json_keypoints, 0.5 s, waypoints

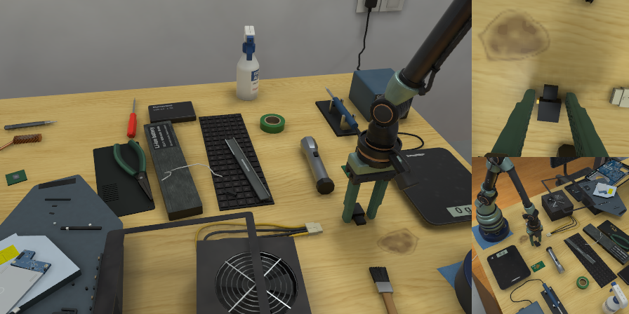R 271 -31 15, 0 0 -100, 69 73 0, 39. Camera 157 569 582, 44 -66 -61, -83 -56 2
{"arm": {"points": [270.2, -30.6, 135.4, 250.4, -52.0, 15.3, 290.8, -9.3, 15.4]}}

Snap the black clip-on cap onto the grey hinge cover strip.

{"arm": {"points": [269.9, -30.5, 135.5, 263.4, -37.8, 15.5, 277.2, -23.3, 15.5]}}
